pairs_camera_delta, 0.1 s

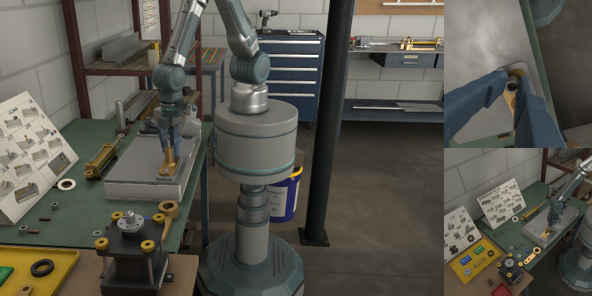R -155 17 1208, 1 91 41, 77 25 -58, 18. Base. Camera 1441, 0 -91 -41

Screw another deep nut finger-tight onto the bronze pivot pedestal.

position x=-1 y=+3 z=-1 rotation rx=+0.4 ry=+26.4 rz=+12.1 grip=-18 | base forward=+0 left=+0 turn_left=+0.0
